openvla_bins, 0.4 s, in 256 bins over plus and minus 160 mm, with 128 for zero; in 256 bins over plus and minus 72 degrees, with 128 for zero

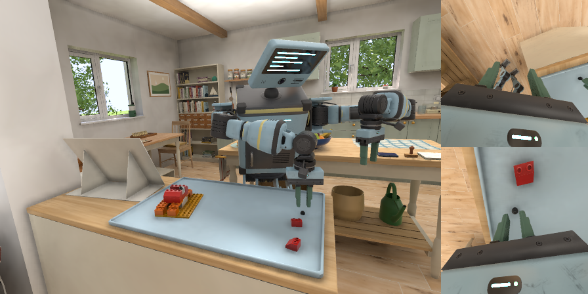R 281 189 773, 5 98 21, -99 2 17, 22. L 562 49 866, 6 98 20, -85 15 -50, 60. Base. Camera 407, -5 -98 -21

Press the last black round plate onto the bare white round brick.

128 144 133 128 128 128 28 128 128 128 128 128 128 138 128 128 128
